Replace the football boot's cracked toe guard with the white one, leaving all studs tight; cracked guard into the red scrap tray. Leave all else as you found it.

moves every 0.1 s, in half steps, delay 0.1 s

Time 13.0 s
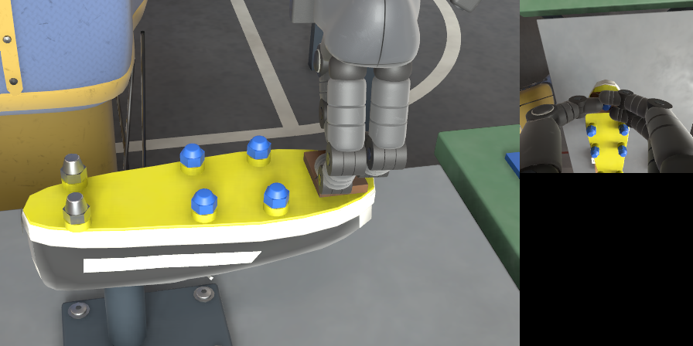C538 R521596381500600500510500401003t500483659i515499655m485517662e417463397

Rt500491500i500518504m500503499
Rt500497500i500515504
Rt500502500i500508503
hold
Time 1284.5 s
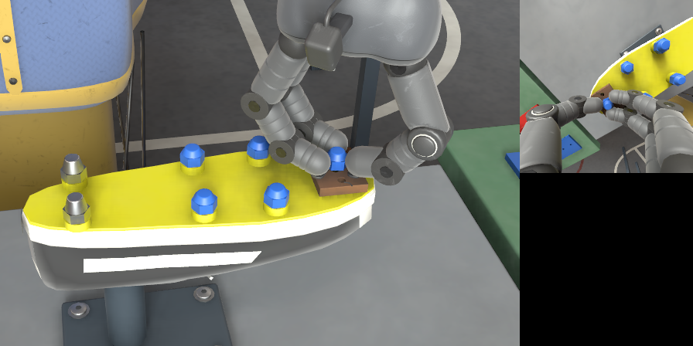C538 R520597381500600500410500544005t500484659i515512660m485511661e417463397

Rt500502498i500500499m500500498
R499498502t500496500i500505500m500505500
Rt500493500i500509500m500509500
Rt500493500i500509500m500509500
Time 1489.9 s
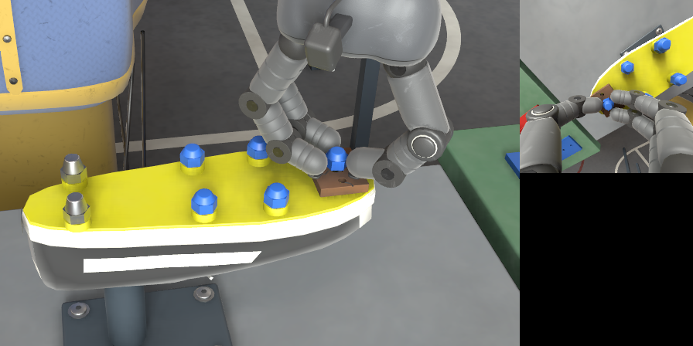C538 R521597381500600499410501544009t500483659i515514660m485515660e416464396

Rt500498500i500495500m500495500
Ri500500499
Ri500501499m500495500
R500498503500498500500t500501499i500499499m500500499
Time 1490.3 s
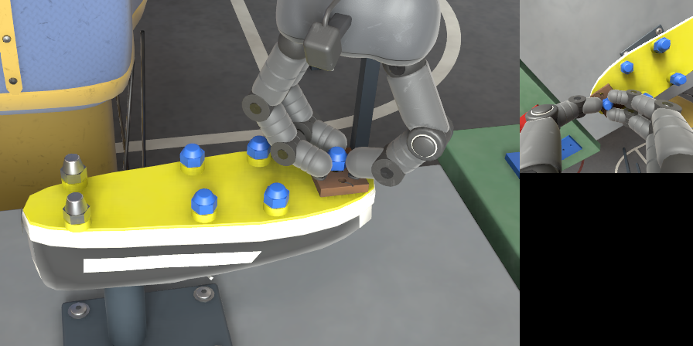C538 R520597381500600499410501544007t500482659i515512660m485511660e416464396

Rt500504498i500497499m500499499
R502498501500498500500t500505498i500496499
R502498501500498500500t500502499i500499499m500501499
Rt500497500i500505500m500506500
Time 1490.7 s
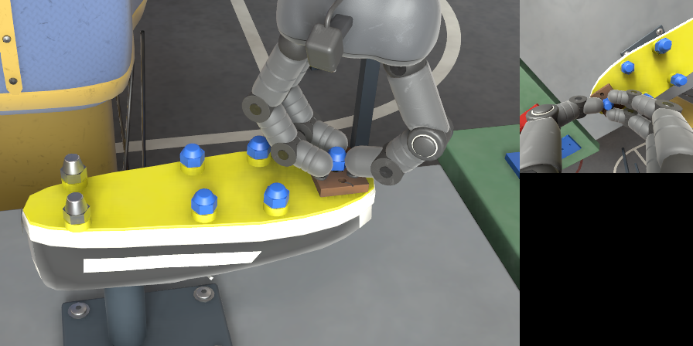C538 R521597381500600500410500543004t500484658i515511660m485511660e416464396

Rt500494500i500509500m500509500
Rt500494501i500509501m500509501
hold
Ri500502500m500502500
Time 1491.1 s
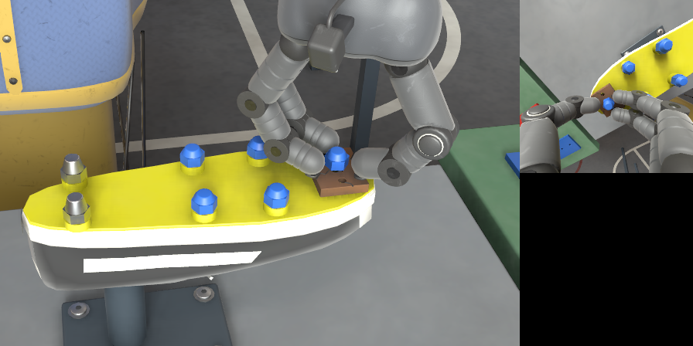C538 R521597381500600500410500543019t500479658i515520660m485520660e417464396

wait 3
R499498502500502500500
R497496500500504500500t500506500i500496500m500496500
Ri500495500m500495500
Rt500506500i500495500m500495500
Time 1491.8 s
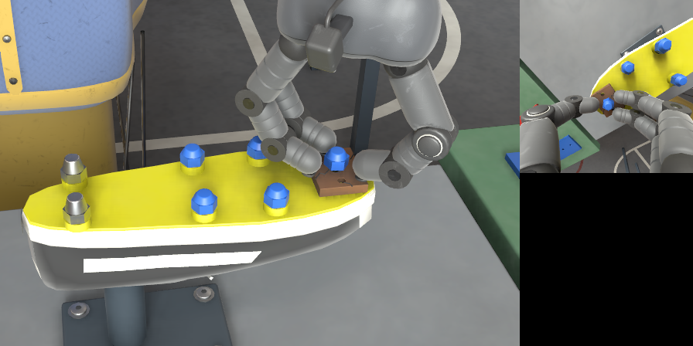C538 R521597381500600500410500544019t500479659i515520660m485520660e416464396

Rt500504500i500495500m500495500
R500498503t500498500i500495500m500495500
Ri500495500m500495500
Ri500495500m500495500
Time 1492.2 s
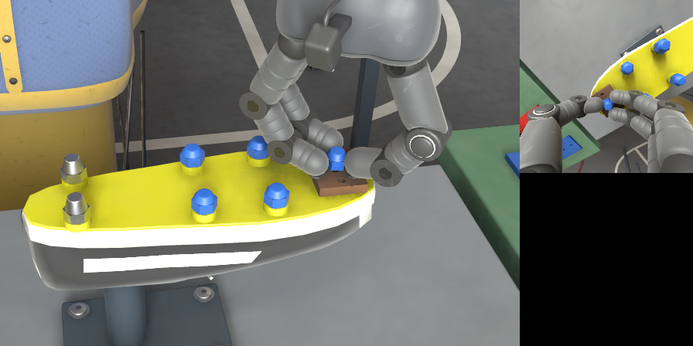C538 R520597381500600500410500544008t500483659i515513660m485513660e416464396

Ri500495500m500495500
Rt500502499i500500499m500499499
R502498501500498500500t500504498i500499498m500499498
Rt500505498i500498498m500497498
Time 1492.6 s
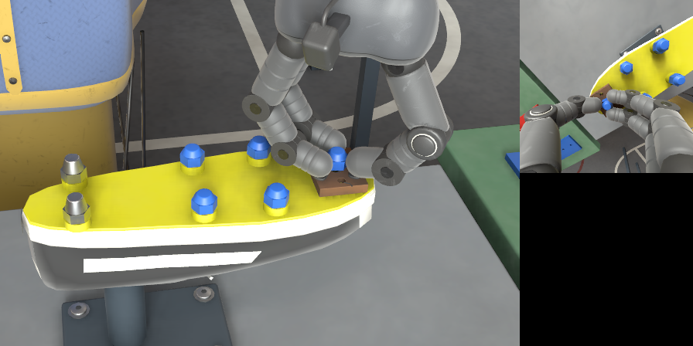C538 R520597381500600500410500544006t500483658i515510660m485511660e416464396

R502498501500498500500t500505498i500497498m500496498
R499498502500498500500t500501499i500500499m500499499
Rt500497500i500506500m500505500
Rt500494501i500510501m500509500
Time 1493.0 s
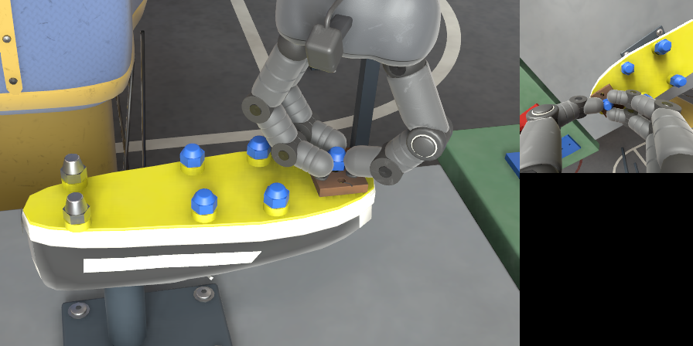C538 R520597381500600500410500543005t500484658i515511659m485511660e416464396

Rt500494501i500510501m500509500
Ri500506500
Ri500502500
hold
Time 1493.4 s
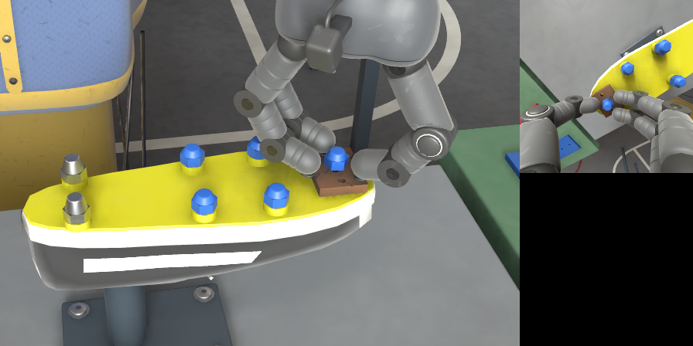C538 R520597381500600500410500543021t500478659i515521660m485521660e416464396

hold
Rt500501500
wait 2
R500498503500502500500
R503496502500504500500t500504500i500496500m500496500
Rt500505500i500495500m500495500
R500498503i500495500m500495500
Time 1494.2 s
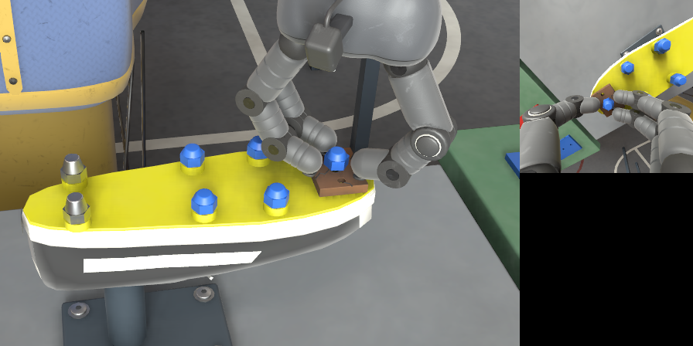C538 R521597381500600500410500544017t500480659i515519660m485519660e416464396

Rt500504500i500495500m500495500
Rt500503500i500495500m500495500
Rt500503500i500495500m500495500
Rt500499500i500495500m500495500
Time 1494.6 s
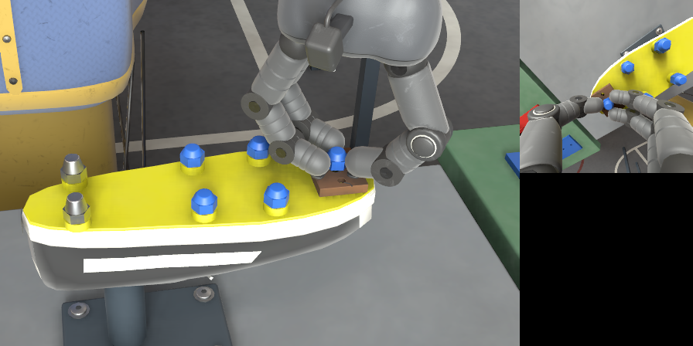C538 R521597381500600500410500544007t500484659i515513660m485513660e416464396

Ri500500499m500495500
Rt500500499i500499499m500498499
R502498501500498500500t500503499i500498499
Rt500505498i500496499m500498498
R500498503500498500500t500503499i500497499m500498499
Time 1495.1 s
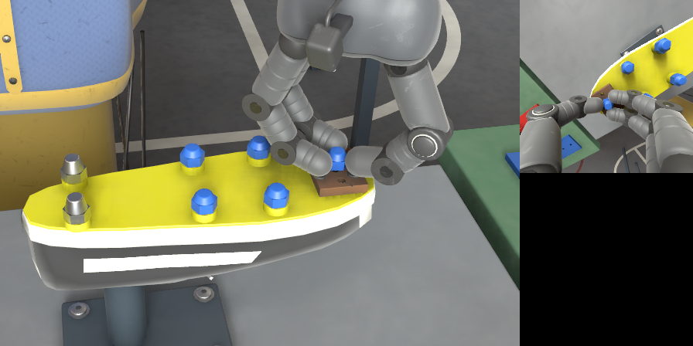C538 R521597381500600500410500543004t500485659i515512660m485511660e416464396

Rt500500499i500499500m500499500
Rt500498500i500501500m500501500
Rt500496500i500503500m500502500
Rt500495500i500504499m500504500
Rt500495500i500505500m500505500
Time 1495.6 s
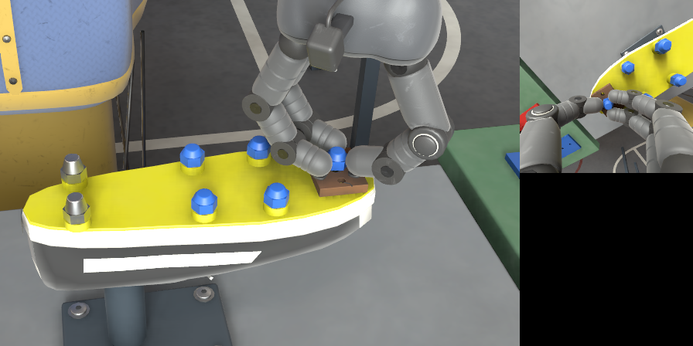C538 R521597381500600500410500543007t500483659i515512660m485512660e416464396

Ri500508500m500508500
Ri500506500
Rm500504500
Ri500501500
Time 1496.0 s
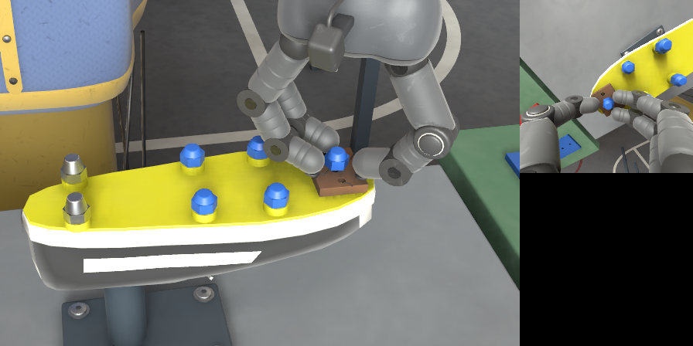C538 R521597381500600500410500543020t500478659i515520660m485520660e416464396

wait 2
R499498502
R500498500499504502500t500505500i500496500m500495500
Ri500495500m500494500
R499500502t500505500i500495500
Rt500503500i500495500m500494499
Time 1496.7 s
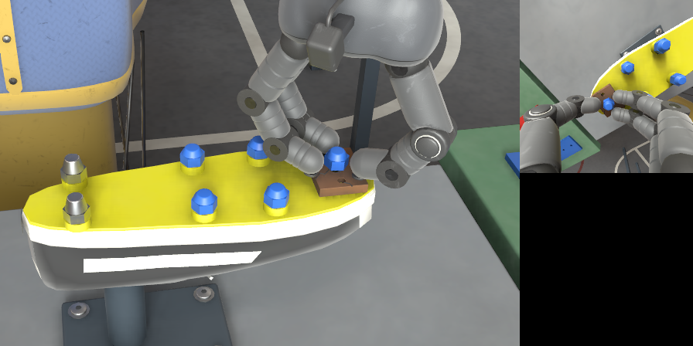C538 R521597380500600500411500545014t500481659i515518660m485517661e417464396

Rt500503500i500495500m500494500
Rt500503500i500495500
Rt500498500i500495500m500494500
Ri500495500m500494499
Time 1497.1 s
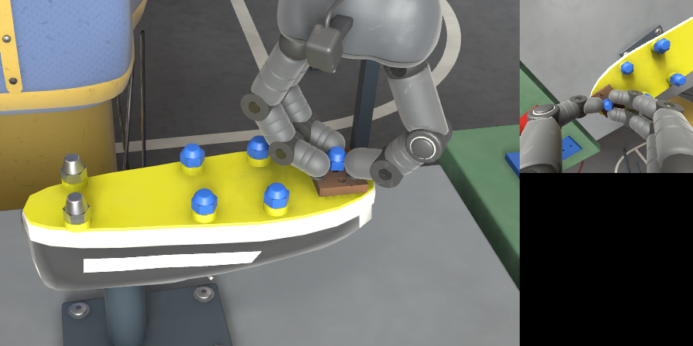C538 R520597381500600500410500545006t500484659i515512660m485512661e417464396

Rt500501499i500500499m500498499
R502498501500498500500t500505498i500500499m500498498
R502498501500496500500t500506497i500498498m500497497
R502498501t500504498
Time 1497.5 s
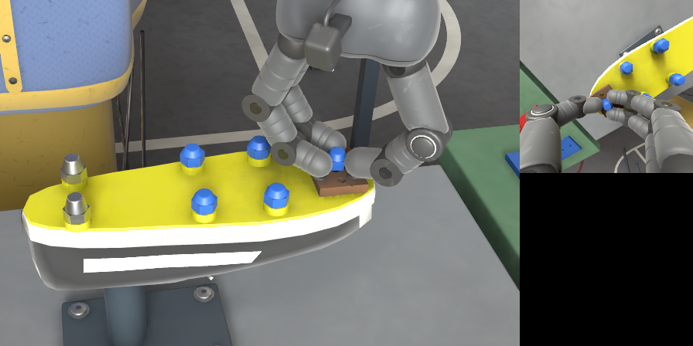C538 R520597381500600500410500544005t500484659i515511660m485511661e417464396

Rt500500499i500499500m500498500
Rt500497501i500501501m500500501
Rt500496500i500502500m500502500
Rt500495501i500504500m500503500
Rt500495500i500505500m500504500
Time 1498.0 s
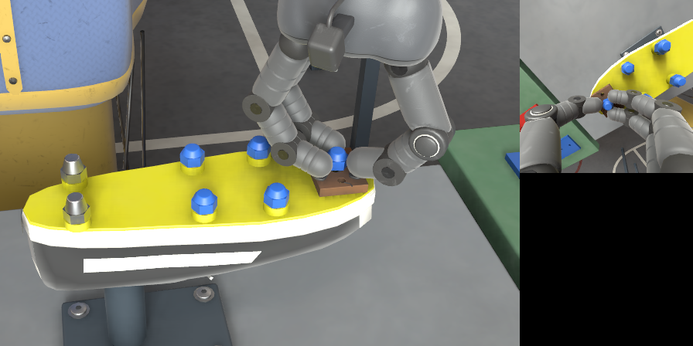C538 R521597381500600500410500543008t500482659i515512660m485513661e417464396

Rt500496500i500510500m500510499
Rt500499500i500507500m500510499
Rm500507499
Ri500501500m500501500
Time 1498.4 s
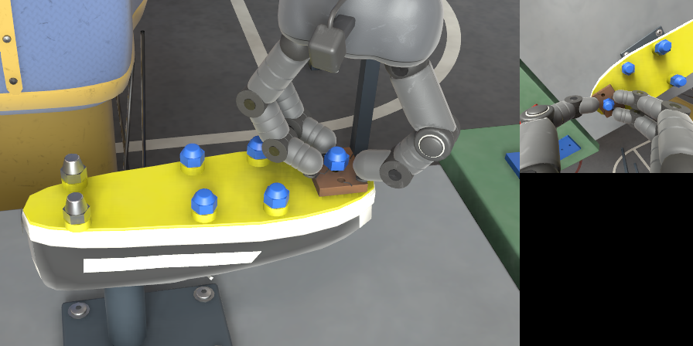C538 R521597380500600500410500543021t500478659i515520660m485522660e417464396

Rm500498500
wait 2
R499498504500502500500t500504500i500496500m500496500
Rt500505500i500495500m500495500
R499498502498502499500i500495500m500495500
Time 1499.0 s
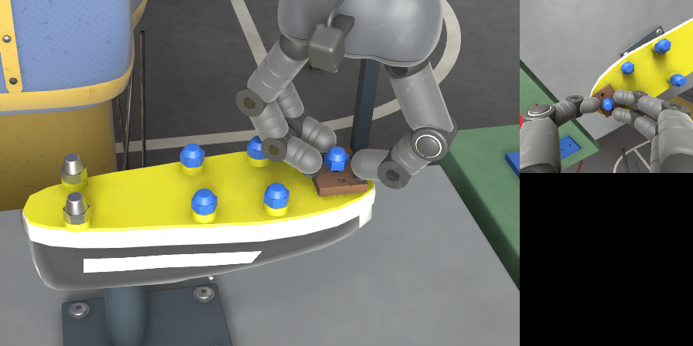C538 R521597381500600500410500544017t500480659i515519660m485519660e417464396

R499498502t500504500i500495500m500495500
Rt500503500i500495500m500495500
Rt500498500i500495500m500495500
Ri500495500m500495500
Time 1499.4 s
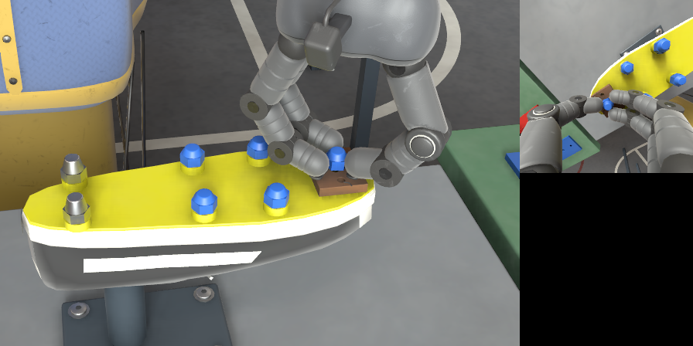C538 R520597381500600499410500544007t500484659i515513660m485513660e416464396

Ri500495500m500495500
Rt500501500i500499500m500498500
R502498501500498500500t500503499i500499499m500499499
Rt500505498i500498498m500498498
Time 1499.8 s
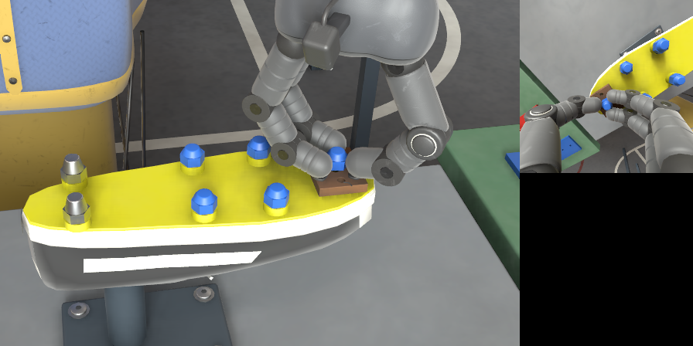C538 R520597381500600499410500544006t500482659i515510661m485510661e416464396

R502498501500498500500
Rt500500499i500499500m500499500
Rt500497501i500501501m500501501
Rt500496501i500502501m500502501
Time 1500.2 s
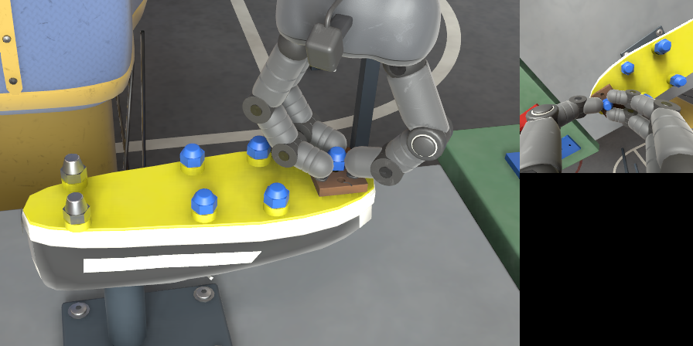C538 R520597381500600499410500543005t500483658i515510661m485511660e417464396

Rt500495500i500504500m500503500
Rt500495500i500505500m500505500
Rt500496500i500511499m500510499
Rt500499500i500508499m500510499
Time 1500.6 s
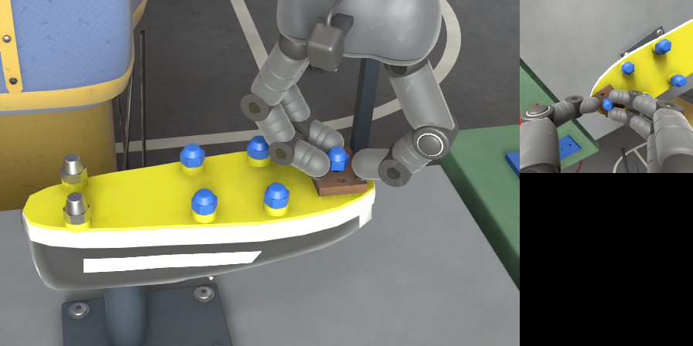C538 R521597381500600499410500543015t500478659i515515661m485515661e417464396

Rt500501500m500505500
Ri500501500m500501500
Rm500499500
Rm500499500
R499498502500502500500m500499500
Rt500504500i500496500m500496500
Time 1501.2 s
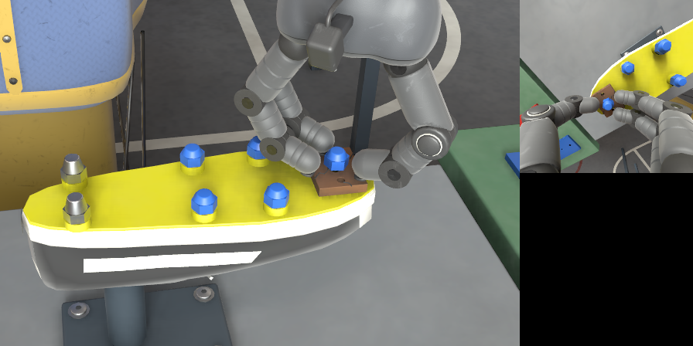C538 R521597381500600499410500543021t500478659i515521660m485521660e417464396

R500498503500502500500t500505500i500495500m500495500e503502502
R500498503500502500500i500495500m500495500e503502502
Rt500504500i500495500m500495500e501502498
Rt500503500i500495500m500495500
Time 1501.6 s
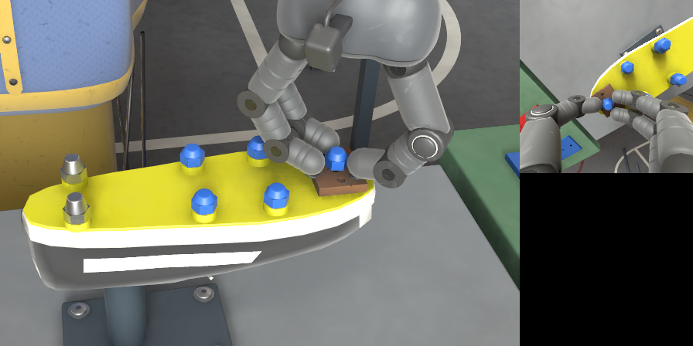C538 R521597381500600500410500544012t500482659i515517660m485517660e417464397

Rt500503500i500495500m500495500
Rt500498500i500495500m500495500
Ri500498500m500495500
Rt500501499m500499499
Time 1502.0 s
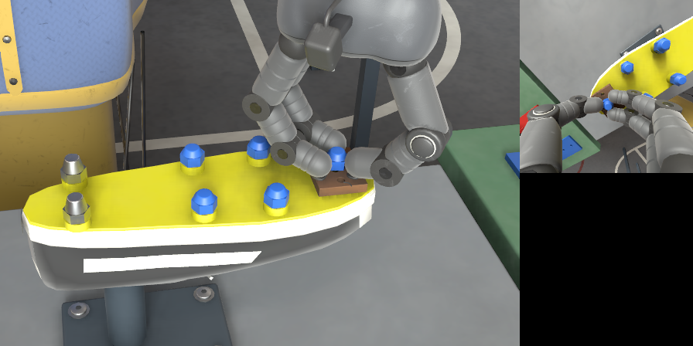C538 R520597381500600500410500545006t500483659i515511661m485511661e417463396

R502498501500498500500t500504498i500499498m500499498
R502498501500496500500t500506498i500497498m500498498
Rt500503499i500498499m500498499
Rt500499500i500499500m500499500
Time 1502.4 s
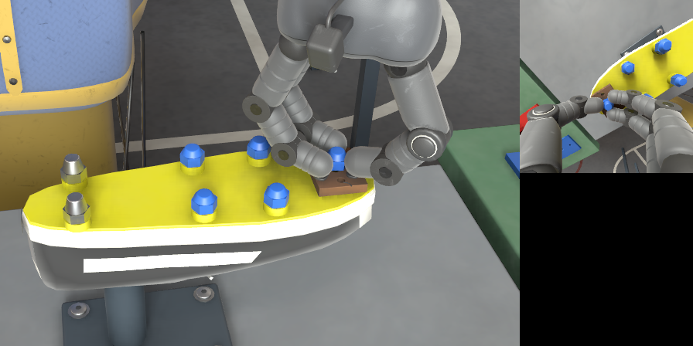C538 R521597381500600500410500543004t500485658i515511660m485511660e417463397

Rt500497500i500501500m500501500
R499498502t500496500i500502500m500502500
Rt500496500i500504500m500503500
Rt500495500i500505500m500505500
Ri500508500m500509500
Rt500498500i500506500
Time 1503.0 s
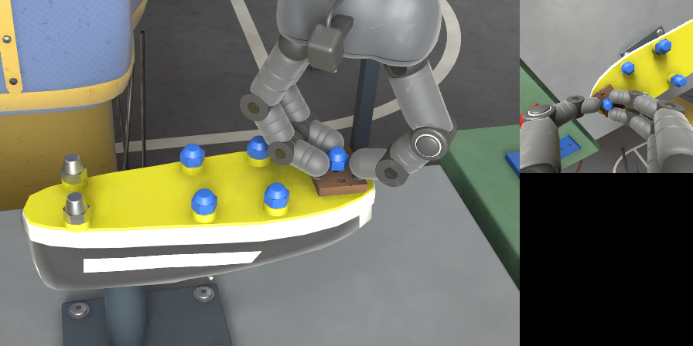C538 R521597381500600500410500543013t500479659i515515660m485515660e417463397

Rm500504500
hold
Rm500499500
Rt500501500
R500498503500502500500
Rt500505500i500496500m500496500
